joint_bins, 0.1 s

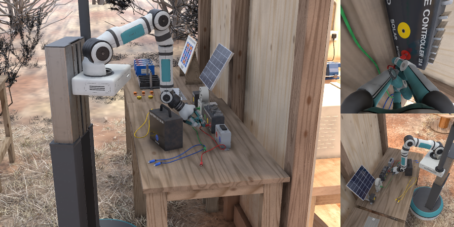R joints -41 64 115 -144 49 -125, 536 275 44, 76 8 -65, 45 -79 42, 29, tips 0 32 91, 1 -10 147, -3 8 148, -16 22 108, 18 5 106. Torso joints 872. Base. Camera 719 -1948 897, -15 93 -33, 99 16 -1

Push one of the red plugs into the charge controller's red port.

128 128 128 127 129 128 43 128 128 128 129 128 129 128 129 128 128 128 128 128 128 128 128 128 128 128
